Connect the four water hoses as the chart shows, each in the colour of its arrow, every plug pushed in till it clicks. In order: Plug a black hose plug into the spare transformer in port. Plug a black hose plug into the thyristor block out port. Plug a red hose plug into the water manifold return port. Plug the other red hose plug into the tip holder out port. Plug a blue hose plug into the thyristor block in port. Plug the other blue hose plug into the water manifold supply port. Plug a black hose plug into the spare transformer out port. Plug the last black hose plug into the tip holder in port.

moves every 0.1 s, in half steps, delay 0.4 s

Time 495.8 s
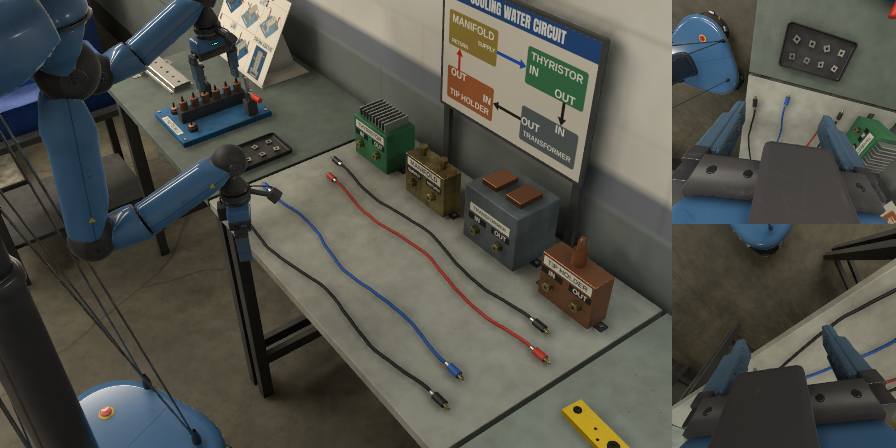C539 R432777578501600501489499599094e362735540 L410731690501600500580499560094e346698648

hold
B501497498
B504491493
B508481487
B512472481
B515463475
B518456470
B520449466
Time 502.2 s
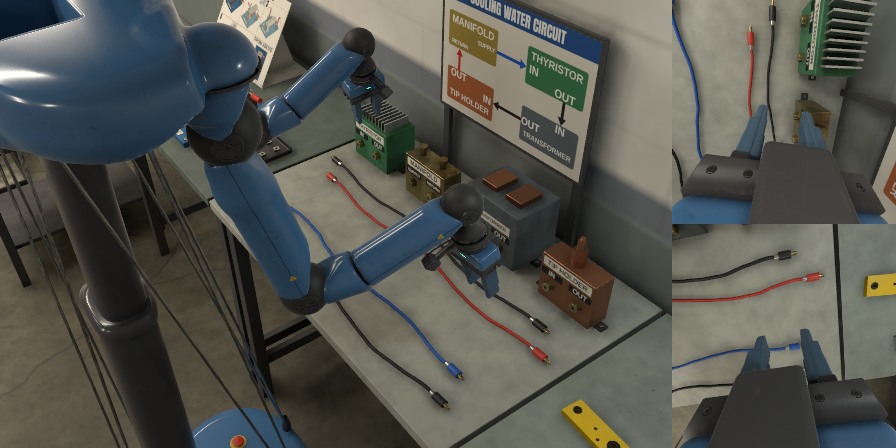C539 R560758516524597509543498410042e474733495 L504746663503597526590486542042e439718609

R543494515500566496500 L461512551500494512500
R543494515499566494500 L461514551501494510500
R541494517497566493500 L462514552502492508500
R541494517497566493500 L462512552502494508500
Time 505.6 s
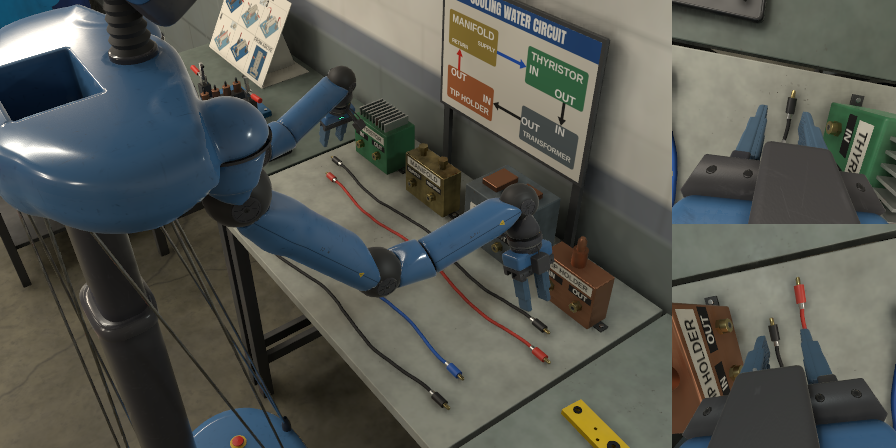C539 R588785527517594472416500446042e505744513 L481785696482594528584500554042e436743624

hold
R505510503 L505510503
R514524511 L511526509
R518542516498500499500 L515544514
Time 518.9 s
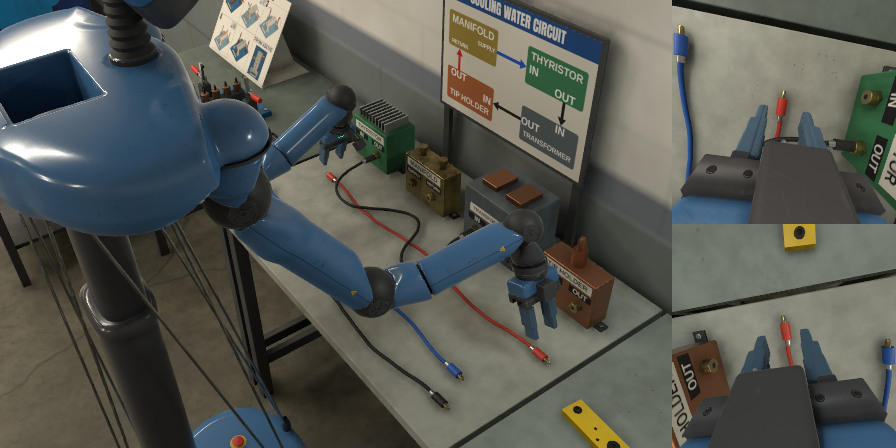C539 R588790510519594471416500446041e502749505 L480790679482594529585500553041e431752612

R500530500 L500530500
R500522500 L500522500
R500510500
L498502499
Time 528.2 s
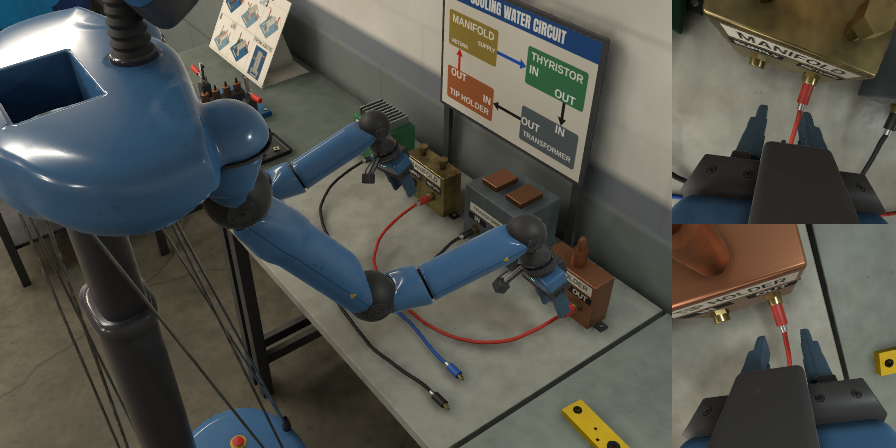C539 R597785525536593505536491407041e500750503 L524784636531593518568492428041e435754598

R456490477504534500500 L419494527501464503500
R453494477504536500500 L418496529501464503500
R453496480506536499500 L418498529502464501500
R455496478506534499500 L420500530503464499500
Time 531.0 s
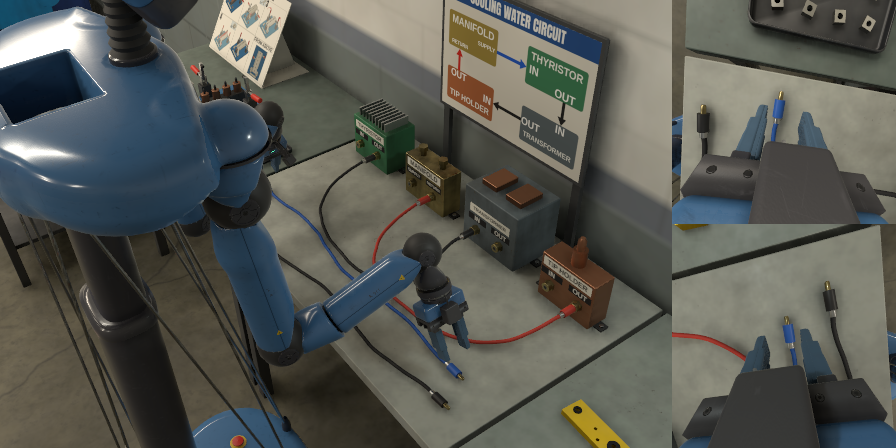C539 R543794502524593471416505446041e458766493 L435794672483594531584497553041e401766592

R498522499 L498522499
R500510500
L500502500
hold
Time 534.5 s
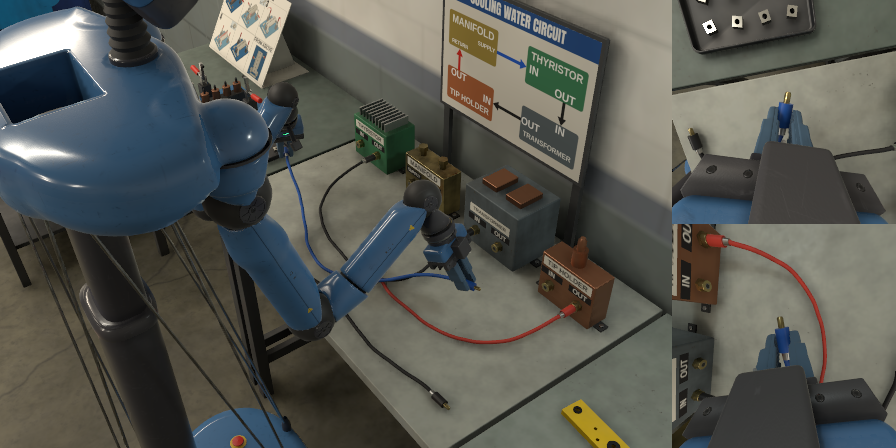C539 R554777542541591489445515418016e474762508 L451781681493594534599502515016e412761605

R477500597500470504500 L536488518499530502500
R472500596500470504500 L538490519502530501500
R471502595501470503500 L539490517502528501500
R468504596503468502500 L540494516501528503500
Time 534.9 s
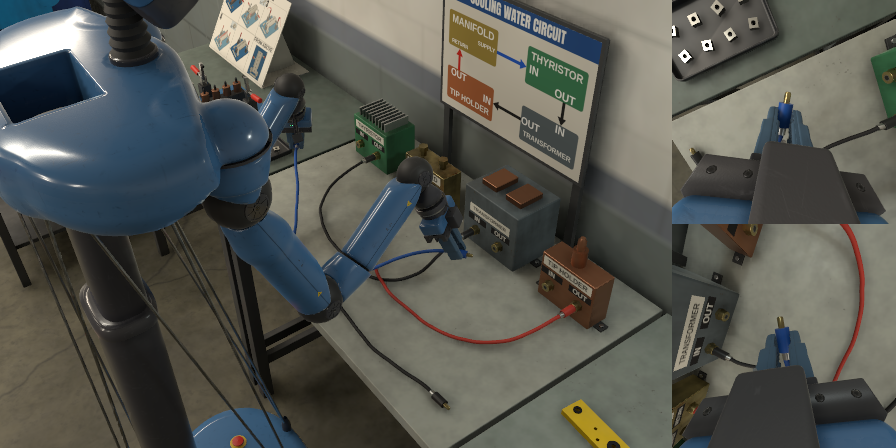C539 R551775567541591500469514406016e477758517 L460777686499594535599505489016e416759610

R466506595504470500500 L540496516501530503500
R464508594504470500500 L540500516502530501500
R462510594504470500500 L538502515502530501500
R458512592506470502500 L537508512500530500500
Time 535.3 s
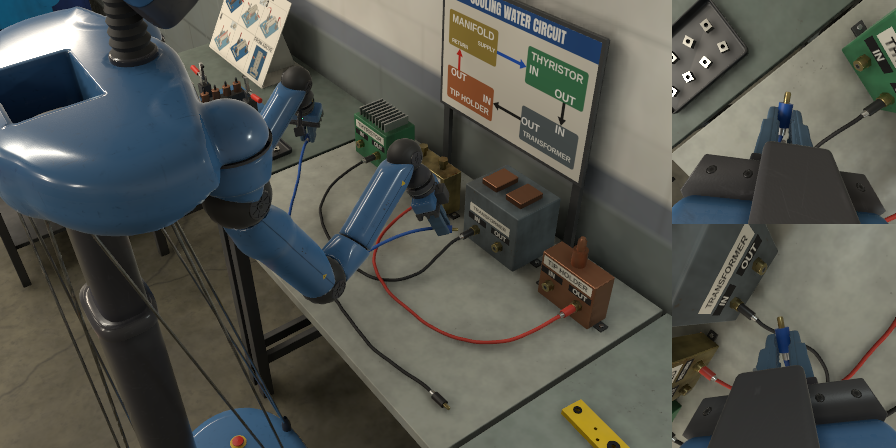C539 R545776586538592507489513401016e478754526 L468776689505594535595506470016e420756614

R458516589506468502500 L536516511502528501500
R456518588506468502500 L531526508502528501500
R454520587504470500500 L526530504502530501500
R453524586504470500500 L521534501502530501500
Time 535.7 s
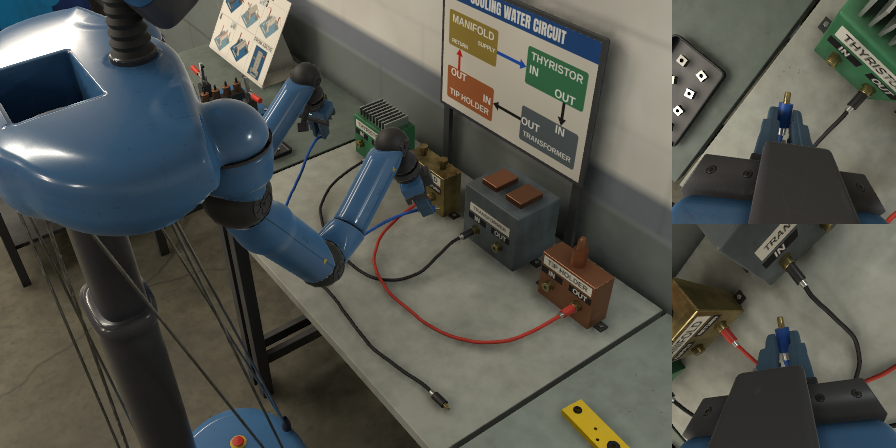C539 R537778608534592518511515402016e477751534 L477776692511594533585508448016e423753617

R454530584506470502500 L514538500502530501500
R456536581505472503500 L511540498503530499500
R464540567503476502500 L510542499503524499500
R478540550503484502500 L509542501500516500500
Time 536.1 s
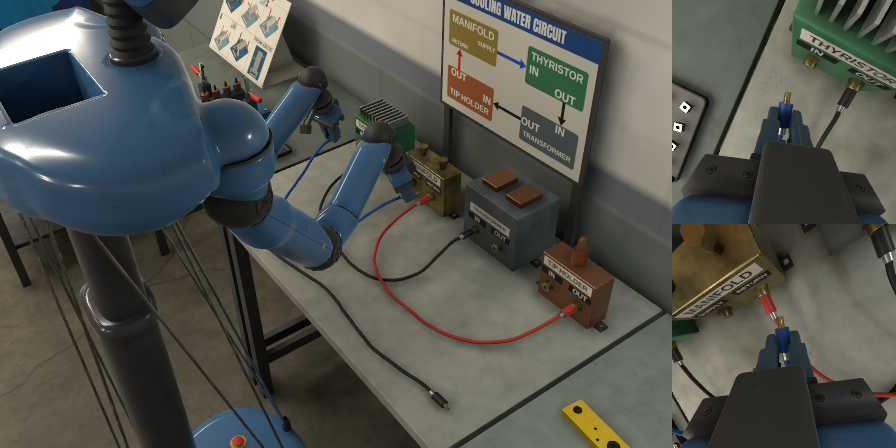C539 R527783628528592529534518408016e475746542 L484782694518593531571510430016e424753618

R489530529 L506532502500508500500
hold
hold
R501500498 L499498497
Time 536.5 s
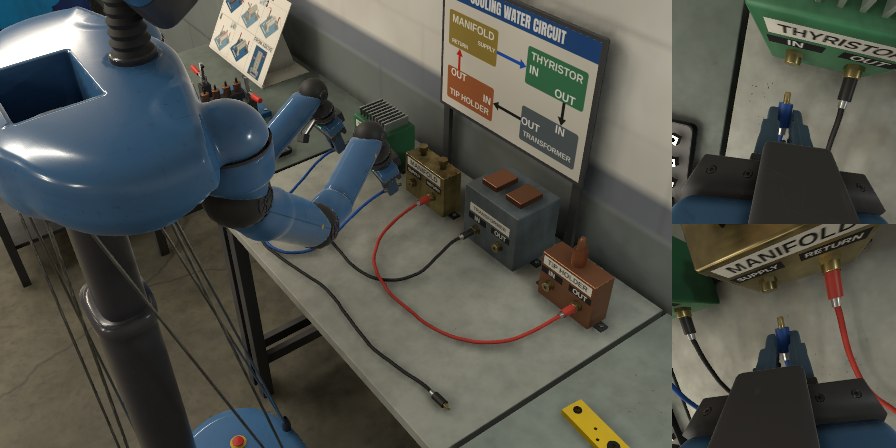C539 R518791644520591536551521417016e475739550 L486792694523593528556511418016e423753617

hold
hold
hold
R511500498 L505498508
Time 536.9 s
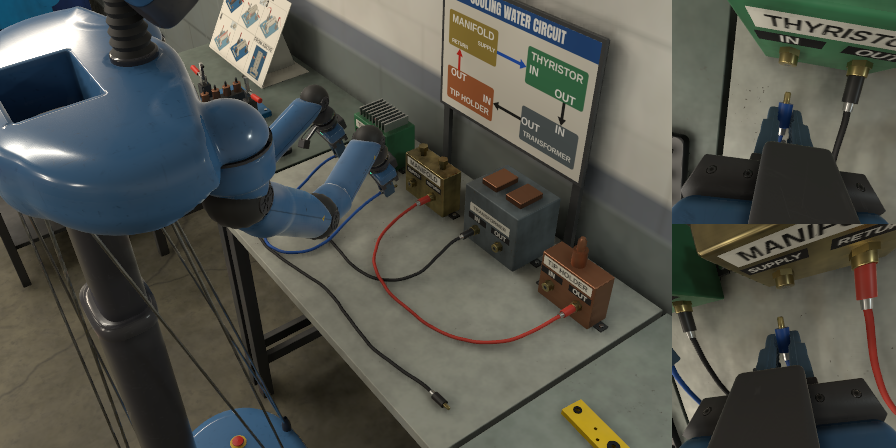C539 R517794647519591537552522418016e476738551 L487795694524593527554511417016e423753617

R521500497 L511498516
R526500500 L516498520500502500500
R527502505 L520498520
R529500511501498498500 L522500518
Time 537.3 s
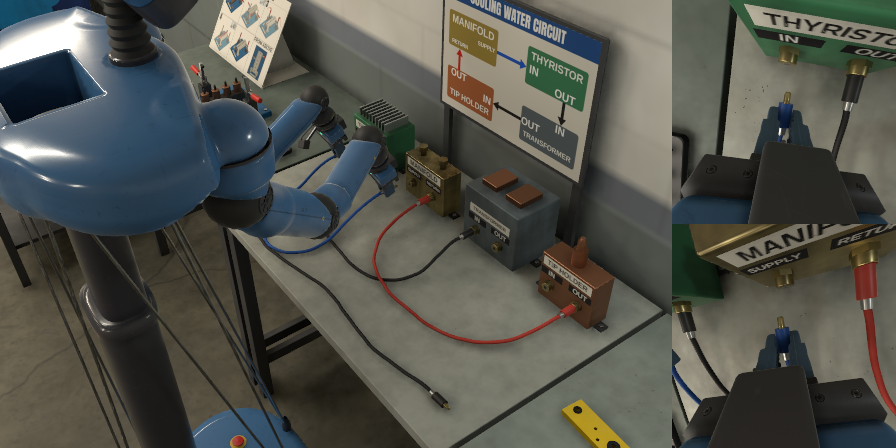C539 R518794647519591537552522418016e476737551 L487795694524593527554511417016e423753618

R526500512 L523500517
R523498512500500500500 L520498513
R519498512 L518498509
L514500509
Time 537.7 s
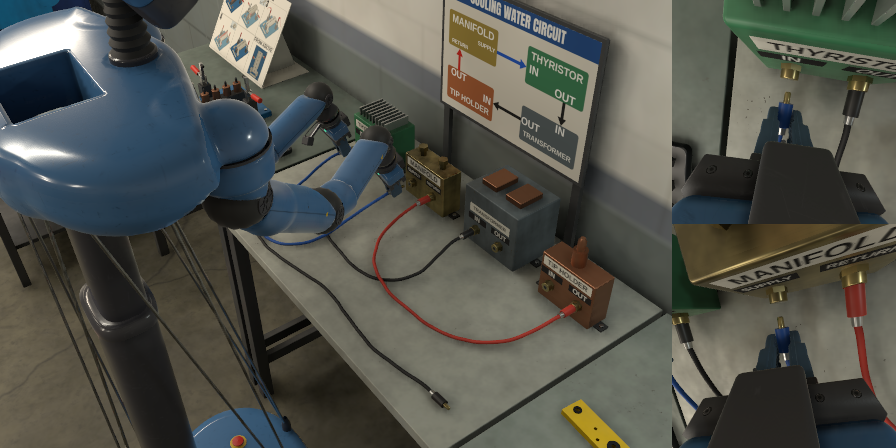C539 R524795647519591537552522418016e480733554 L491795699524593527553511416016e427749622

R510500506
hold
L507500504
R507500504 L508500505
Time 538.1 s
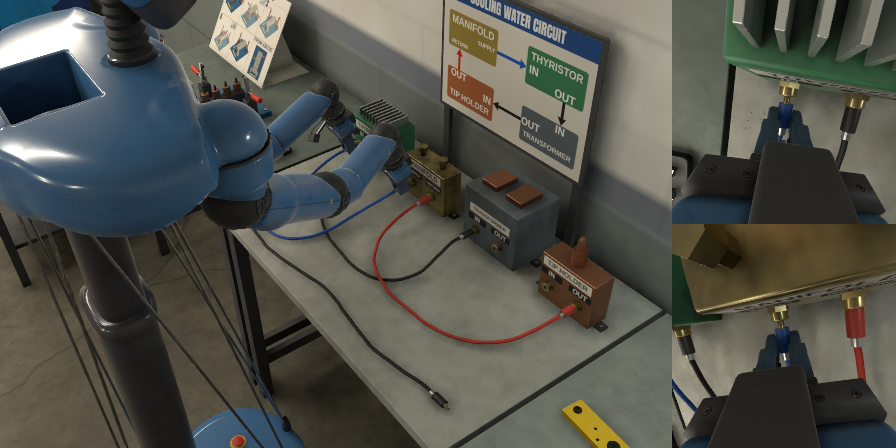C539 R527795649519591537553522418016e483727557 L494795701523593527554511416016e430746625

R514500509 L515500510
R520500513 L522500514
R524500518 L527500517
R528500520 L530500519
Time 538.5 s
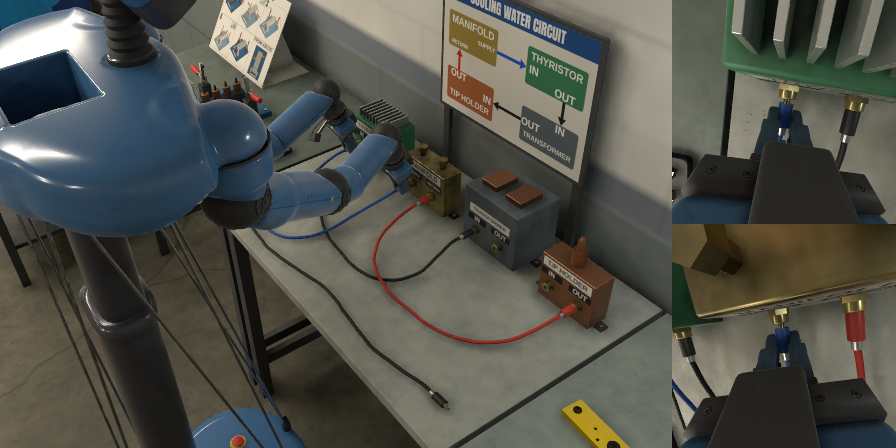C539 R528795649519591537553522418016e483727558 L494795701523593527553511416016e430746625

L529500518504500498500
R520500513
hold
hold
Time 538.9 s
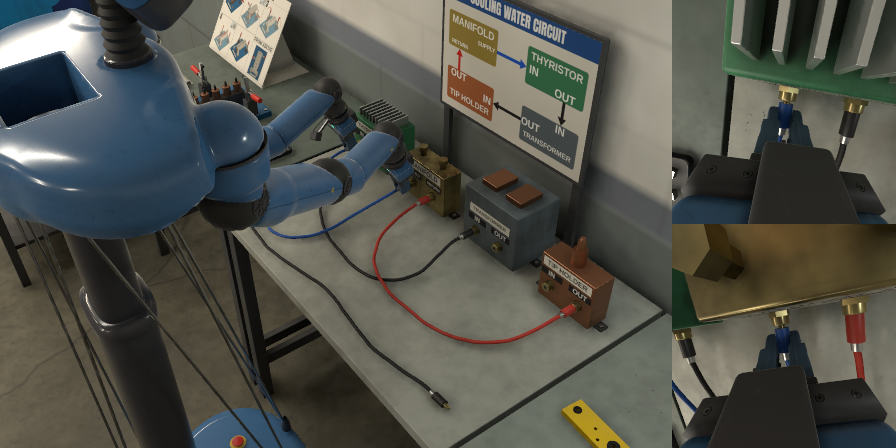C539 R528795650518592536553521418016e486718562 L495795702522594526554511416016e432744627

R507500507 L508500505
R497500501 L497500498
R495500497 L496500495
L498500496
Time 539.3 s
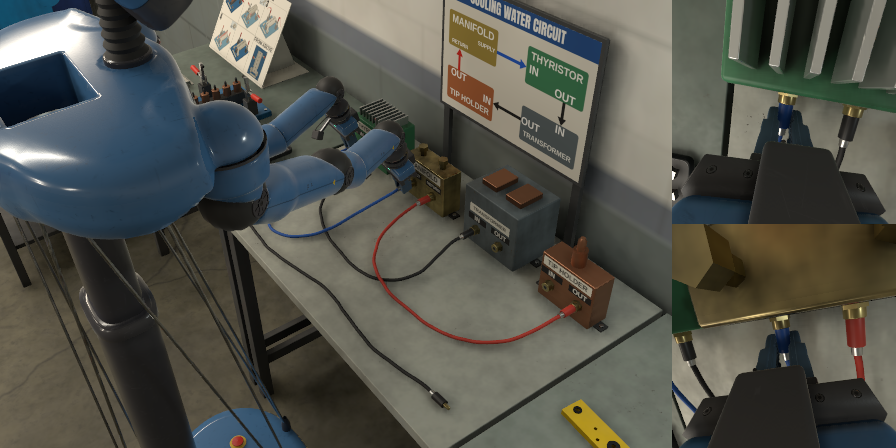C539 R529795650518592535553521418016e486718562 L496795702521594526554511416016e432743627

hold
hold
R499500497500500500525 L499500497498500499525
R499500497 L499500497
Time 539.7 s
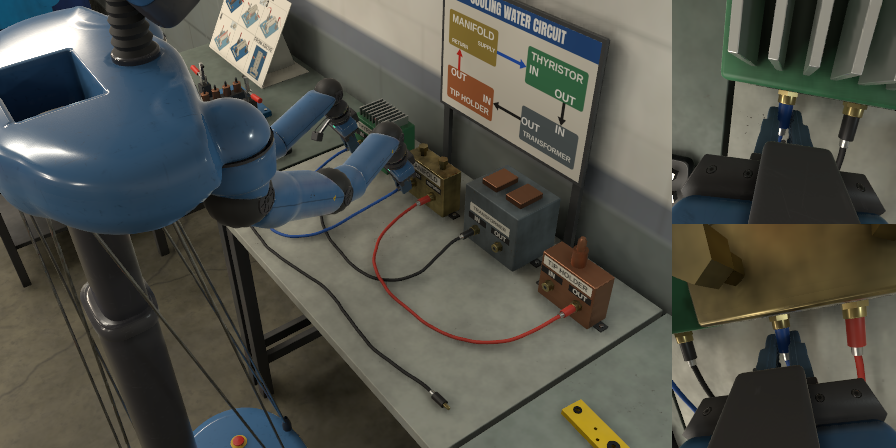C539 R529795650519591537553522418016e483727558 L495795702523593528554512417016e430746625

L501500498
R500498500
R502498501
L502498501
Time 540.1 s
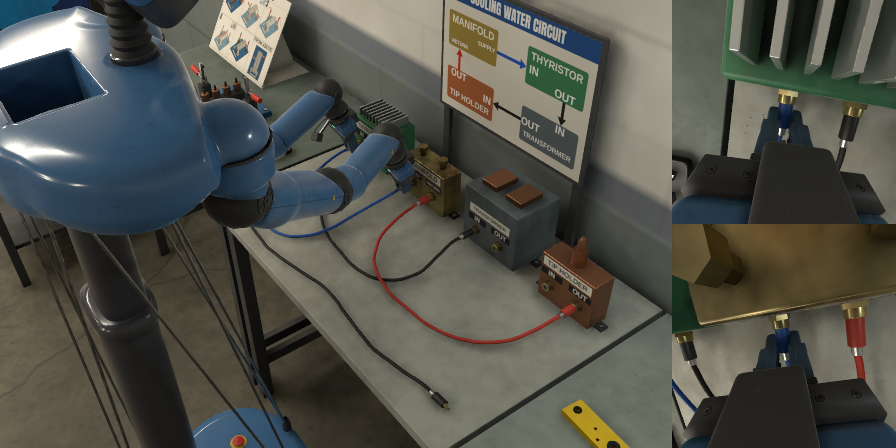C539 R529795650519591537553522418023e483726558 L495795702523593528554511417016e430746625

R501498498 L500496500
R499492494500502500500 L497492498
R495482482 L491482492
R491470469498504499500 L484472485500498500500
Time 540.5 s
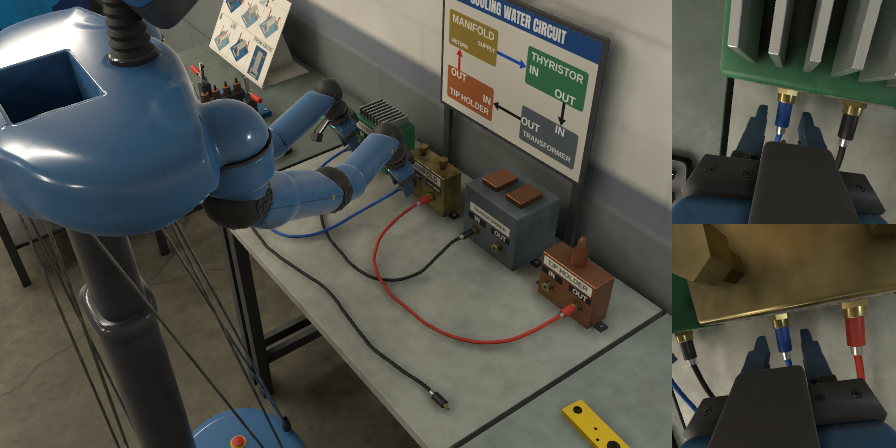C539 R529795650519591537553522418041e483726558 L496795702523593527554511416041e430746625

R491466447498510499500 L472468477500488500500
R491466428498516499500 L462468471498480499500
R491472414498522499500 L458472469499476497500
R493478406497526498500 L457478471499472497500
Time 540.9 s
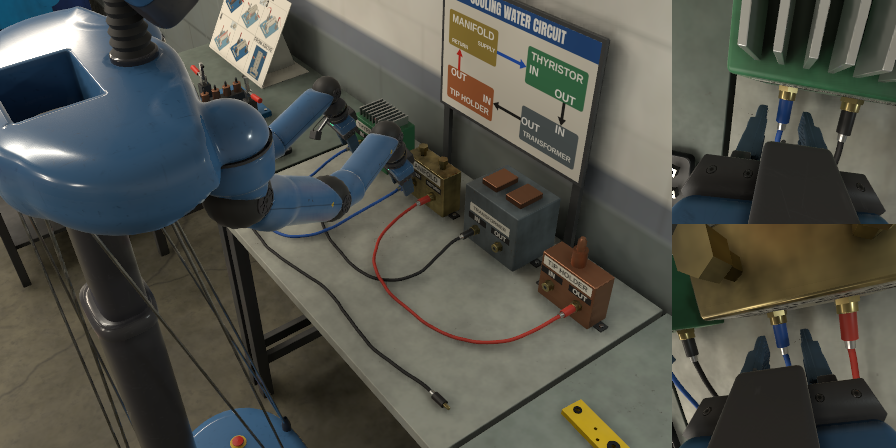C539 R528791647520591536551522417041e481733553 L494791700523593527554511417041e429748623

R495484400496528500500 L454484471497472498500
R498486399496528500500 L453486470497472498500
R498488399496528500500 L453488470499470497500
R496492398496528500500 L453490470499470497500
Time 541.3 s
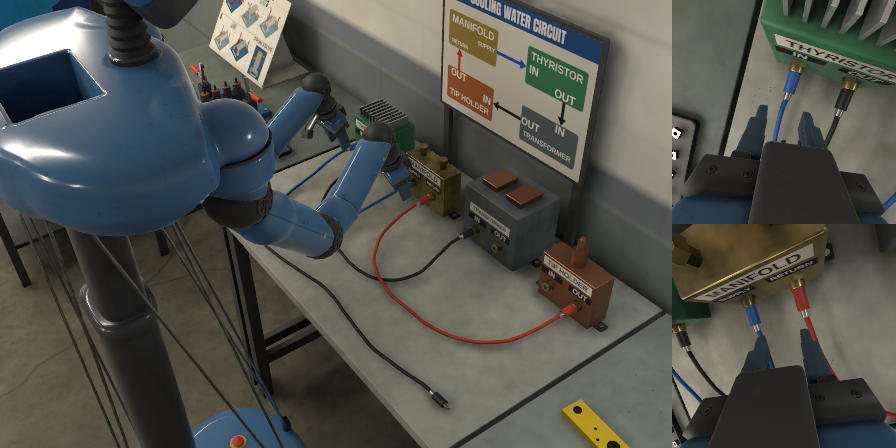C539 R526784626527591531536520409041e475747540 L483785693519593531571509430041e423753617

R499494397496528500500 L452492467498472499500
R499494397496530500500 L452494467498472499500
R499496397497528501500 L454494468499472497500
R500498398498528499500 L451496469499472497500
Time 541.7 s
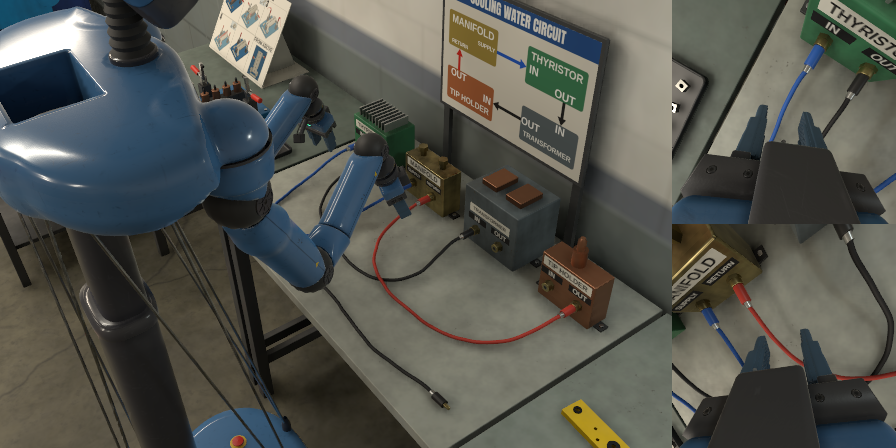C539 R525782606532592523518518403041e470756527 L474782687515593533583506445041e418758611

R501500397498528499500 L451496469499472497500
R503500398499528497500 L453496470499472497500
R503500398501528498500 L452498467499470497500
R503500398501528498500 L452500467500470496500
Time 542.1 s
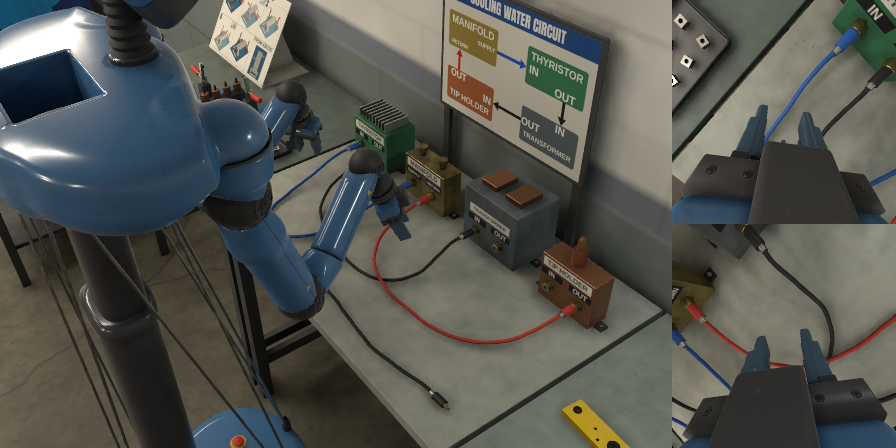C539 R525781583537592515497517401041e465762514 L463781680509593535593504464041e412762604

R503502398499530497500 L452500467502472497500
R505504399499530497500 L454500468502472497500
R506504397498528499500 L453500470503472495500
R506504397497528501500 L453502470503472495500
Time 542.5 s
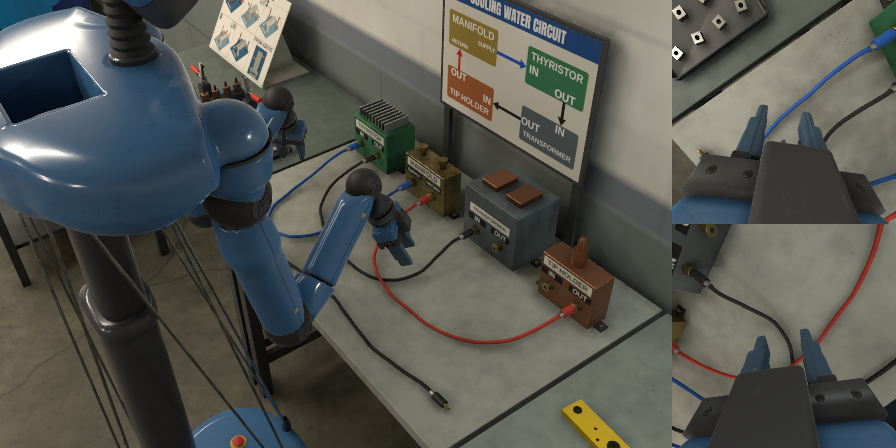C539 R525781560540591508477518404041e459766501 L452781673504593537599501487041e406764597

R506504397497528501500 L454504468500472496500
R508506398497528501500 L454504468500472496500
R508506398496528502500 L452504467502472497500
R509508399496528502500 L452506467502472497500
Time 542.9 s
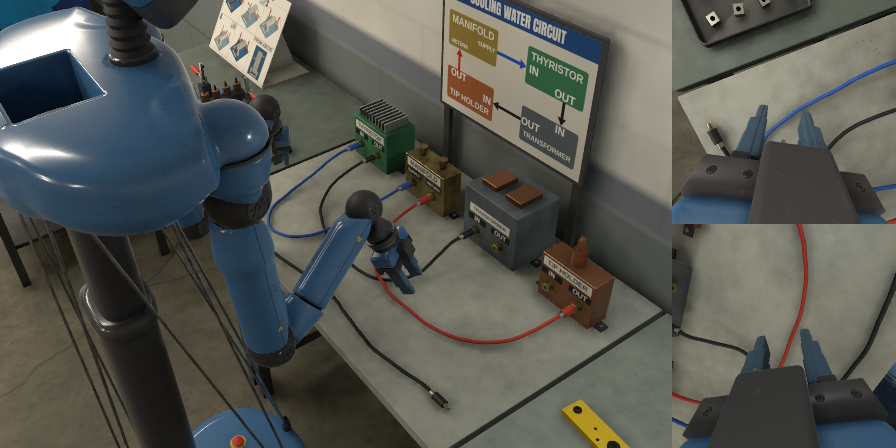C539 R526781538541591498457518412041e451767491 L442781666499592540600497508041e399766588

R512510399493528503500 L454506468502472497500
R514510400492528505500 L454508468501472498500
R515512401493526507500 L452510467498472499500
R518516400494526510500 L453514466497472501500
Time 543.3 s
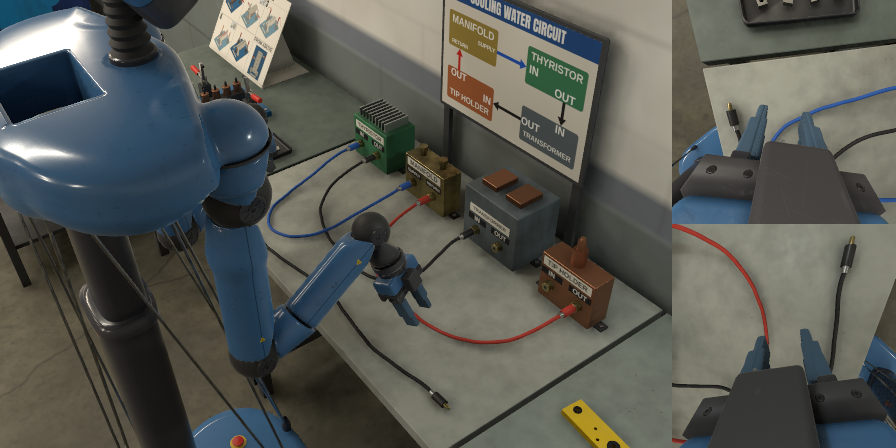C539 R527783515539591488439516423041e444766486 L431782658494592540595494530041e392767580

R520516416495522511500 L461518468497476501500
R522514438496516507500 L469520474496482502500
R516508463498508503500 L481516485499490502500
L493508496500496500500
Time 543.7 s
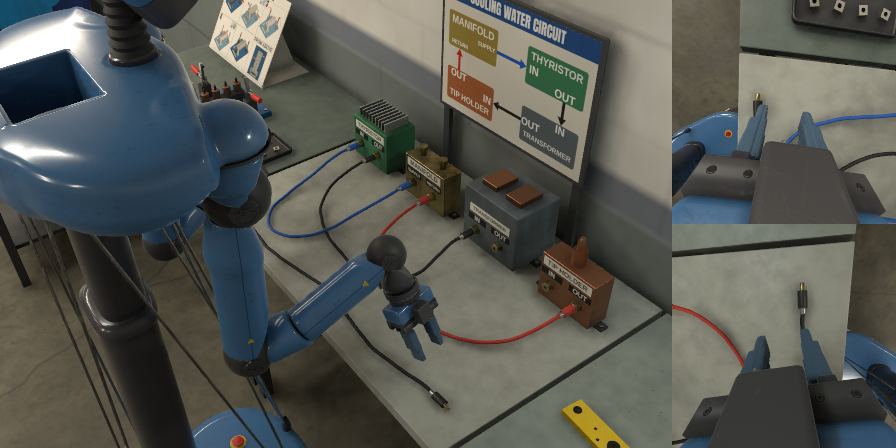C539 R530786493530593477423509436041e444766488 L421784651486592537586493550041e386766572

hold
hold
hold
hold
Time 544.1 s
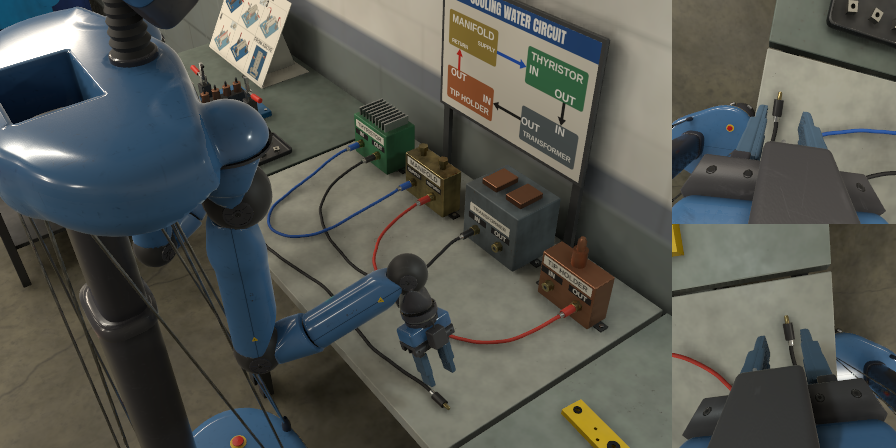C539 R534787484524594474419505442041e448767489 L416787647482592535582494557041e383765568

R500518500499500502500 L500516500499500502500
R500536500498500503500 L498534499495498504500
R497548501498500506500 L498546499495498504500
R497552501498500506500 L500552500495498504500
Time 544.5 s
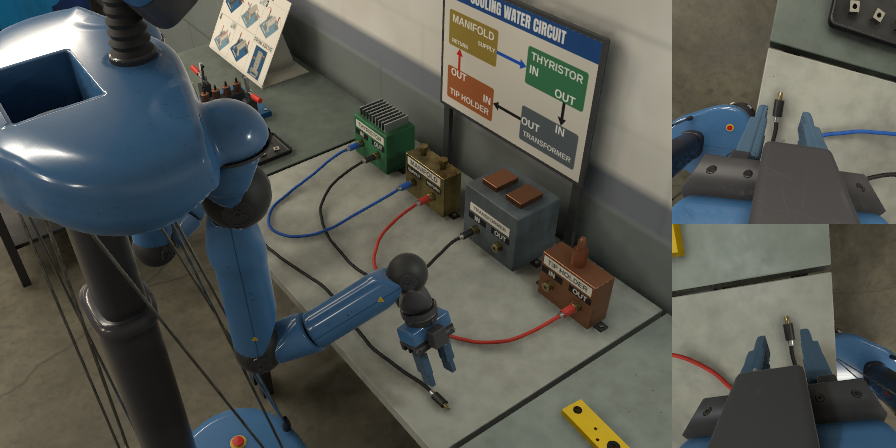C539 R534787484525593474419505442041e448767489 L416788647482592535582494557041e383765568

R499548502500500504500 L499548497495498504500
R500542500501500503500 L499540497
R498532499 L498530499498500499500
R498522499 L500520500
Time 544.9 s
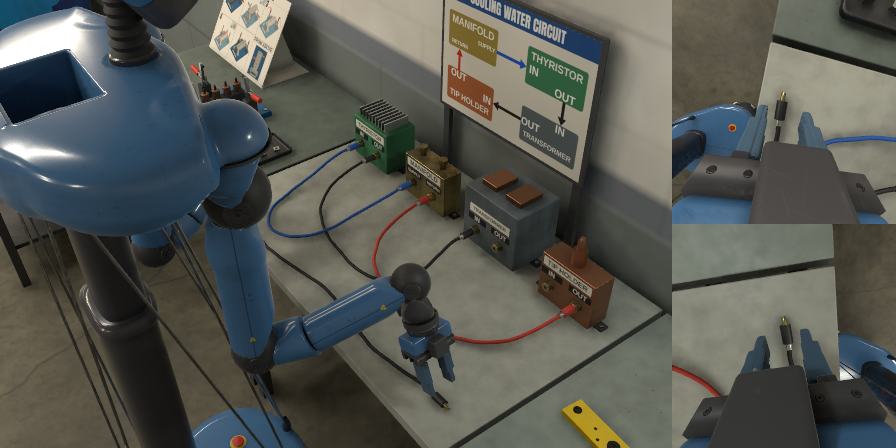C539 R533798484521594473419501442041e446767489 L416797647479593531581499559041e382765567

L500510500
R500502500
L500500500
hold
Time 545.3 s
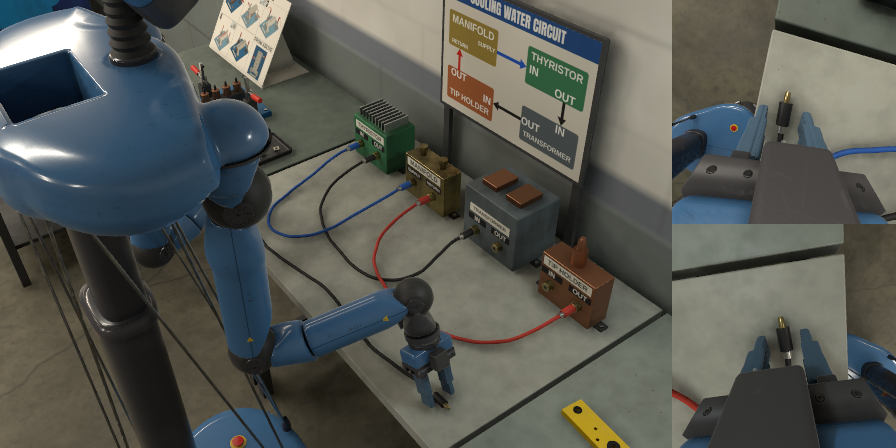C539 R533805484519594473419500442041e444766489 L416805647478593529581500559041e382765566

R500500500500500500460 L500500500500500500460
R500500500500500500460 L500498500500500500460
R500500500500500500460 L500498500500500500460
hold
R500500500500500500468 L500500500500500500471
hold
R500496500 L500496500
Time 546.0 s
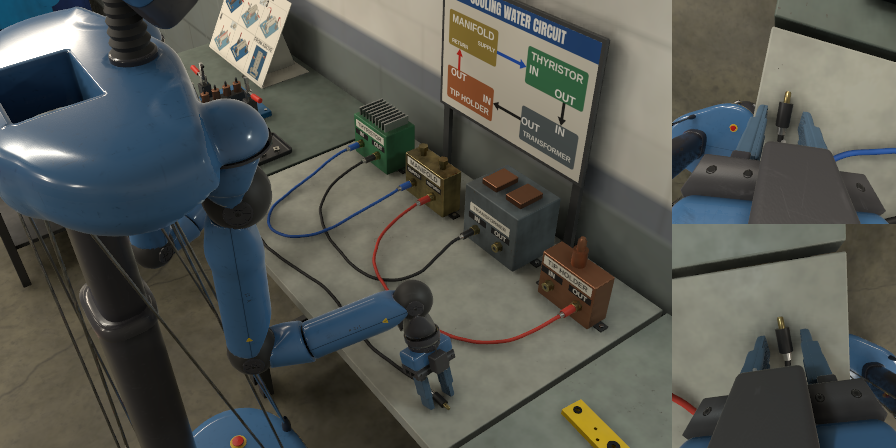C539 R533805484520594473419500442039e444766489 L416805647479593530581500559036e382765566

R502480501 L505476503503500499500
R507462504 L515452507505500496500
R518446513500498496500 L539436513510504492500
R529438521502496494500 L562430518512510489500
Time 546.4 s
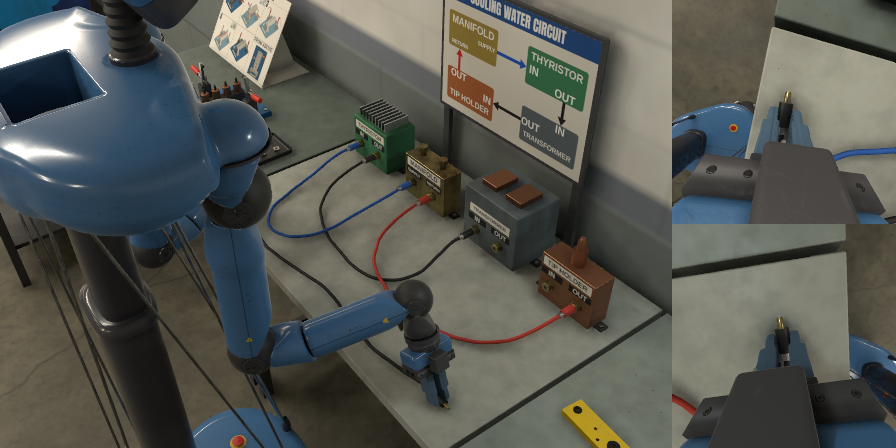C539 R533805484519594473419500442016e444766489 L416805647478593529581500559016e382765566

R538444526500488496500 L581438518512516489500
R541454528499480497500 L592448516511524490500
R540464530499476497500 L599458508507528493500
R538470529498474499500 L600466502504530493500
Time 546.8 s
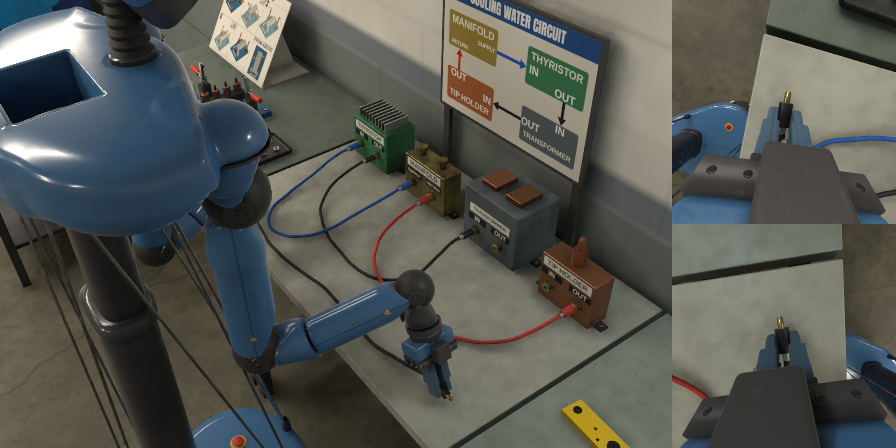C539 R536796486522594473419502441016e450767490 L422794649483592535582493557016e384766571

R537476528498472499500 L602472496502530494500
R536478530498472499500 L605476488500530496500
R537478531498472499500 L604480481502528497500
R539480532497472501500 L602484477502528497500
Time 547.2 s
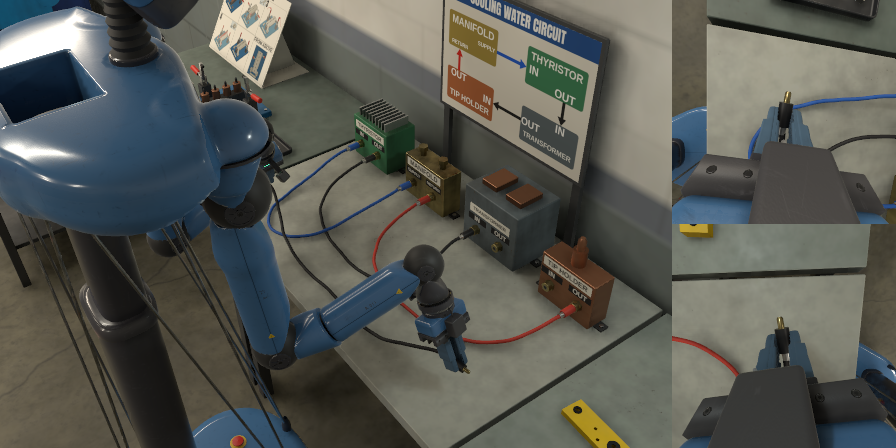C539 R545786492528593477429503429016e459766492 L443783652497590544590484540016e392767581

R539482532497472501500 L601488472499530497500
R538484534499474502500 L600490466498530499500
R535484534499474502500 L598492461498530499500
R535486534497472501500 L596494457497530501500
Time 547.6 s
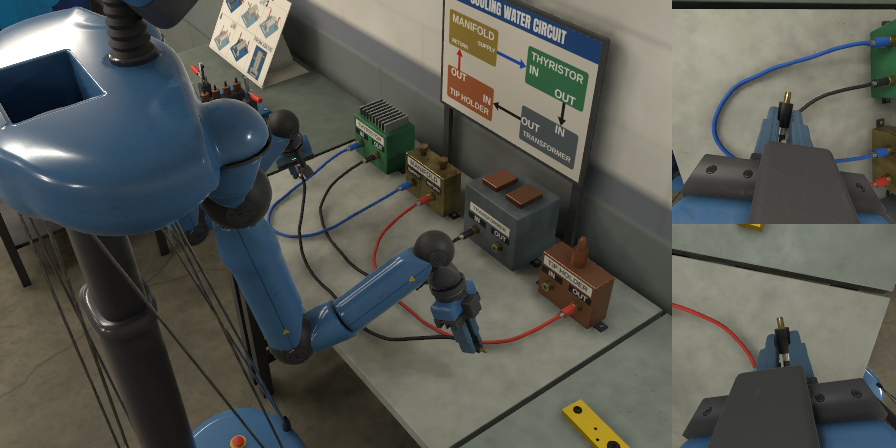C539 R554781500533593482449502414016e467765494 L469777648510589544597481516016e404766587

R537488535497472501500 L594498453498530503500
R536490537498474503500 L591500449498530503500
R534492536498474503500 L590500443495530504500
R534492536498472503500 L587502441495530504500
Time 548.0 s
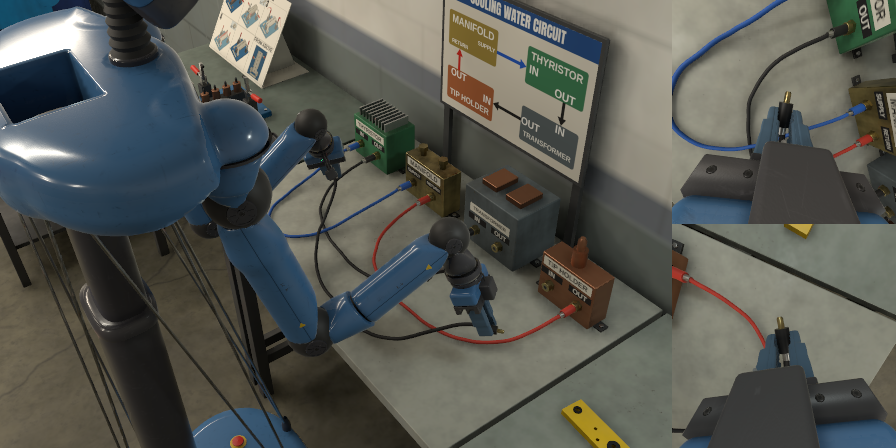C539 R562778507535593487465500406016e475763497 L489776640519590540598481497016e416763590

R533494538498472503500 L585504438496528502500
R532496539498474503500 L584506435497528501500
R531500541497472501500 L581508433498530499500
R530502543498472499500 L579510432497530498500
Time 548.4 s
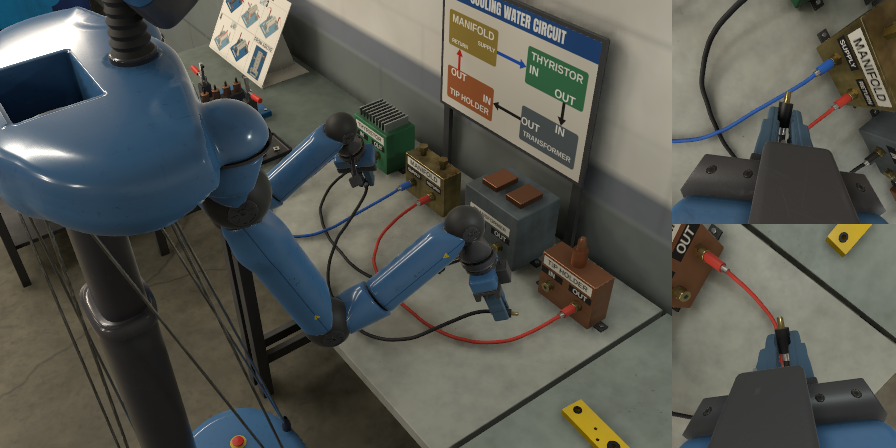C539 R570776515535593492486497401016e483760500 L509776629524591533595484475016e428759590

R527506543500474500500 L578512429498530496500
R527510543500474500500 L575514427496530495500
R523516543498472499500 L571516425496528495500
R517522541498472499500 L570518423498528496500
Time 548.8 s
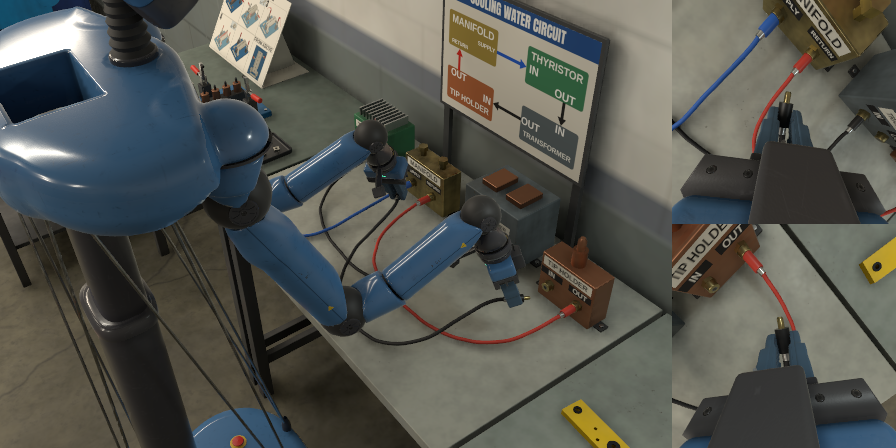C539 R577776524534594497507495400016e490756503 L528777614530592526588485454016e439754587

R510530537500472500500 L567524420496530495500
R506536532500472500500 L565528420496530495500
R502544527498474499500 L561534423496528495500
R501548522498476499500 L558540428497526498500
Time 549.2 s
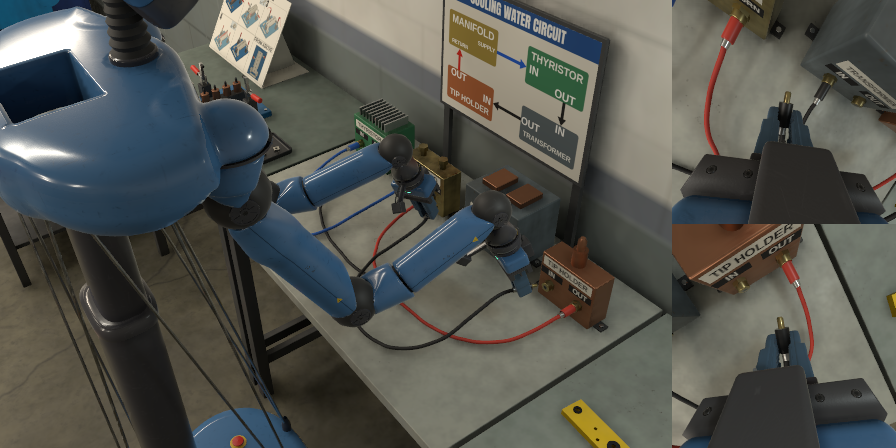C539 R583779533534594504528493404016e494754506 L545781597536592517575482436016e448748583

R501546517500480500500 L546542446497518498500
R502538511501488498500 L530536467497510498500
R501522506 L514522485
L502506497501502498500
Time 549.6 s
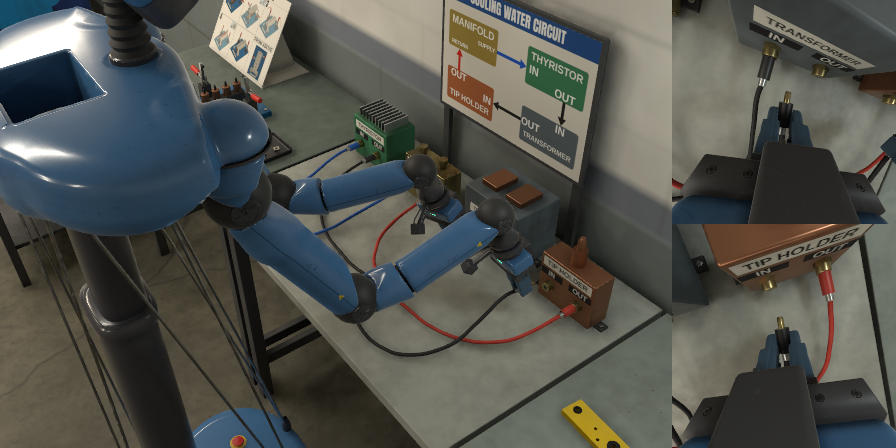C539 R584788540533594509547492412016e493754507 L559788579541591506559478422016e457740578

hold
hold
hold
hold
